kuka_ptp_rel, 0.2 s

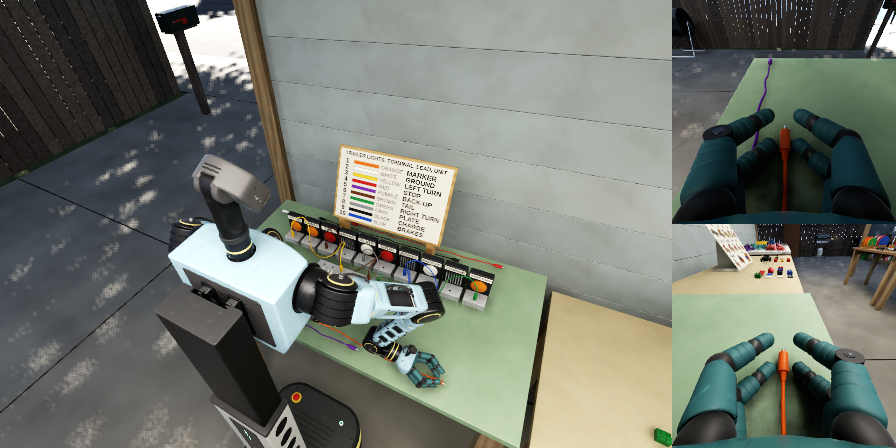R joints 57 37 -140 90 -137 103 96, 240 -459 27, 1 -95 -30, -100 -1 0, 19, tips 19 -18 131, 19 17 131, -19 17 131, -19 -18 131. L joints 54 -11 -142 63 -103 111 98, 264 190 26, 4 95 -30, 100 -4 0, 19, tips 19 17 131, 19 -18 131, -19 -17 131, -19 18 131. Torso joints 821. Base. Camera -316 -518 1154, 63 42 -66, 49 -87 -9

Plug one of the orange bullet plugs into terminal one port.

R: PTP_REL {A1 0.03, A2 0.07, A3 0.09, A4 -0.02, A5 -0.06, A6 0.00, A7 -0.19}
R: GRIP(9.9)
R: SET_thumb({thumb_x 0.0, thumb_y 4.7, thumb_z 0.0})
R: SET_index({index_x 0.0, index_y -5.6, index_z 0.1})
R: SET_middle({middle_x 0.0, middle_y -4.0, middle_z -0.1})
R: SET_ring({ring_x 0.0, ring_y 5.5, ring_z 0.1})
L: PTP_REL {A1 0.18, A2 0.04, A3 0.08, A4 0.09, A5 0.04, A6 0.07, A7 -0.12}
L: GRIP(10.7)
L: SET_thumb({thumb_x 0.0, thumb_y -5.0, thumb_z 0.0})
L: SET_index({index_x 0.0, index_y 4.4, index_z 0.1})
L: SET_middle({middle_x 0.0, middle_y 3.4, middle_z 0.0})
L: SET_ring({ring_x 0.0, ring_y -4.9, ring_z 0.3})
